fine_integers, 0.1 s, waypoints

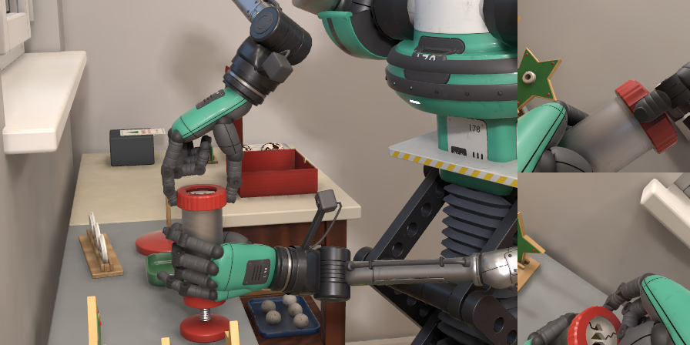R 486 -35 191, -1 -1 -100, 89 -45 0, 36, tips 16 12 124, 18 83 126, 6 44 71, -10 41 63, -21 39 57. L 513 -69 128, 54 -82 19, -82 -56 -10, 5, tips 22 -26 126, 25 -56 122, 6 -37 103, -10 -35 100, -28 -75 110. Camera 967 813 453, -54 -81 -24, -83 56 -1
48586,-3499,19091,26719,16357,-190,3602,1556,1244,12447,1762,8327,12564,635,4366,7141,-977,4053,6290,-2126,3901,5659,51277,-6926,12768,14204,-8630,18177,541,2193,-2622,12565,2456,-5614,12193,586,-3711,10301,-966,-3530,10018,-2784,-7521,10961

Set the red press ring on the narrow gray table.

48607,-3514,19095,22102,22279,-211,2152,1856,5144,11347,1962,4327,11464,634,4366,6903,-979,4057,6055,-2028,3999,5435,51325,-6922,12815,14254,-8678,18123,0,2155,-4223,12302,2195,-4675,11859,686,-3148,9430,-866,-2884,9200,-2776,-7505,10961
